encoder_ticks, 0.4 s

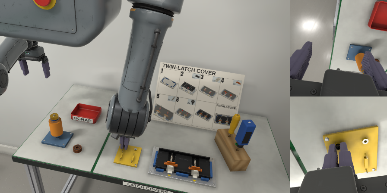R joints -20 -5 -15 80 20 -60 -6, 239 -137 833, 0 0 -100, 0 -100 0, 8. L joints -10 -5 14 110 4 -100 -18, 360 308 1049, 0 -6 -100, -1 -100 6, 94. Torso joints 725. Base. Camera -504 -308 1614, 82 11 -56, 19 -98 8
1816,1988,1878,2959,2281,1366,1985,8,1935,1990,2205,3301,2091,910,1838,94,725,0,0,2048

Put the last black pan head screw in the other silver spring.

1797,2001,1872,3012,2292,1334,1976,0,1935,1990,2204,3301,2091,910,1838,94,725,0,0,2048
